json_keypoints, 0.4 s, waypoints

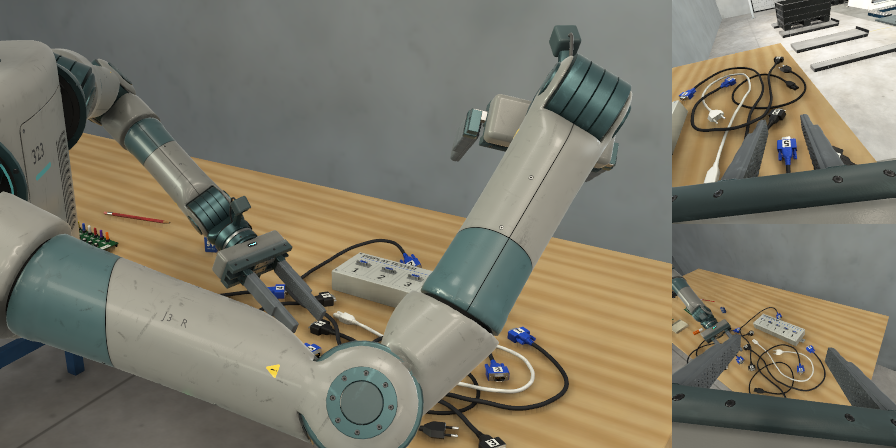R 677 -3 422, -1 86 -52, 96 -13 -23, 128. L 420 278 70, 59 -66 -47, -74 -67 0, 50. Camera 413 -1025 780, 4 92 -39, 100 -5 -2
{"right": {"points": [677.5, -106.0, 484.1, 605.2, 6.3, 439.0, 747.9, -12.8, 405.0]}, "left": {"points": [349.6, 356.8, 125.8, 394.3, 254.4, 70.0, 446.4, 301.0, 69.9]}}

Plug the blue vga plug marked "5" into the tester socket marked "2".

{"right": {"points": [678.0, -106.1, 483.6, 605.7, 6.2, 438.6, 748.5, -12.9, 404.7]}, "left": {"points": [361.5, 352.9, 83.6, 399.0, 253.1, 18.3, 452.7, 298.0, 18.0]}}
